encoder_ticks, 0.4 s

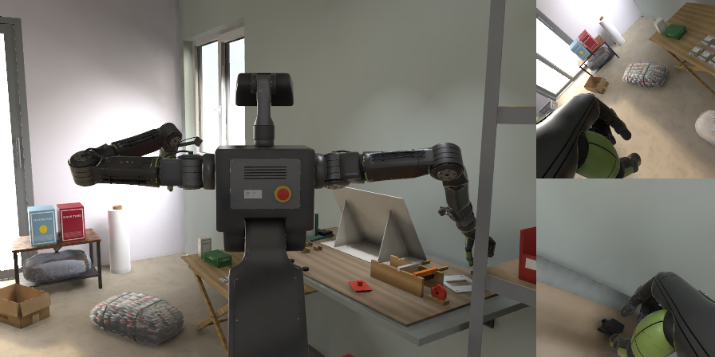R joints 67 114 -109 87 54 -31 82, 162 -755 61, 1 0 -100, 26 -97 0, 14, tips 15 26 124, 15 66 125, 6 44 75, -10 40 66, -22 39 59. L joints 86 88 -56 144 78 -97 71, 328 327 310, 1 1 -100, -94 -34 -1, 9, tips 15 -29 124, 15 -64 125, 7 -44 74, -10 -40 66, -22 -39 60. Torso joints 423. Base. Camera -1331 65 571, 99 -6 -14, -6 -100 0
2807,3341,806,3043,2659,1696,2982,14,15,26,124,15,66,125,6,44,75,-10,40,66,-22,39,59,3026,3052,1406,3684,2930,944,2853,9,15,-29,124,15,-64,125,7,-44,74,-10,-40,66,-22,-39,60,423,0,0,2048

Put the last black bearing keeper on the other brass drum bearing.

2820,3322,768,3029,2625,1713,3025,14,15,26,124,15,67,125,6,44,75,-10,40,66,-21,39,59,3026,3052,1406,3684,2930,944,2854,9,15,-30,124,15,-64,125,7,-44,74,-10,-40,66,-22,-40,59,423,0,0,2048
